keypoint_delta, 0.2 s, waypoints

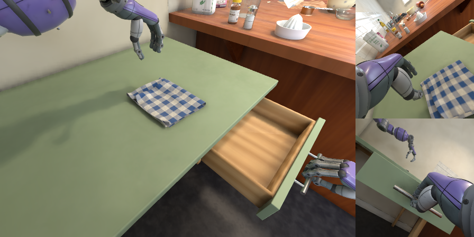R 363 429 196, -50 71 50, -50 -71 50, 0, tips 15 40 122, 19 52 124, 4 50 124, -13 53 122. L -84 202 473, 3 100 3, -69 4 -72, 45, tips 15 -17 124, 21 -77 125, 4 -77 125, -13 -78 122. Base. Head 6 46. Camera 1149, 0 72 70, 100 0 0

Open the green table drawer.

R512494490500500500500500500t504527487i501483491m500493495r501494497 L500499499497500497503500503t500500500i500501500m500501500r500501500 B501500500 E499500
